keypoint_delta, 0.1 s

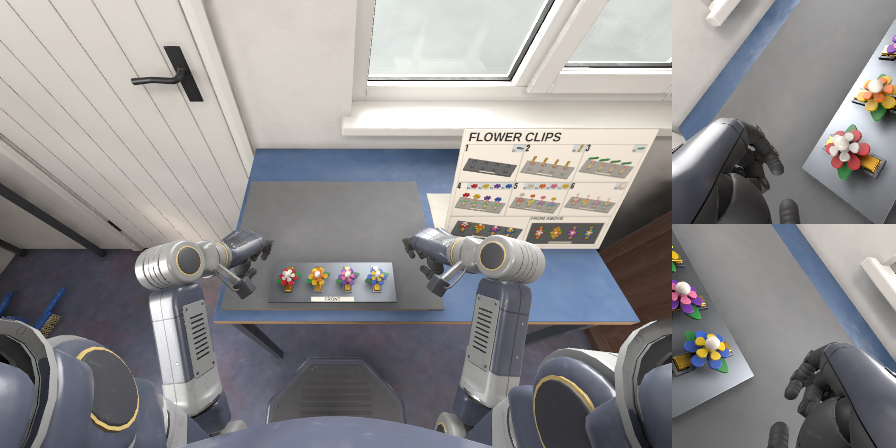R 190 568 269, 0 100 0, -51 0 86, 12, tips 18 28 106, 17 66 108, 7 44 74, -10 40 66, -21 39 59. L -180 568 263, 0 100 0, -46 0 -89, 14, tips 17 -27 107, 18 -67 108, 7 -44 71, -10 -41 61, -22 -40 56. Base. Head 0 56. Camera 628, 0 83 56, 100 0 0

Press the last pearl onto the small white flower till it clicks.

R501499500504501496500501504t500500500i500500500m500500500r500500499l499500500 L475500505501499505499499495t500500500i500499500m500500502r500500502l500500502 E501500
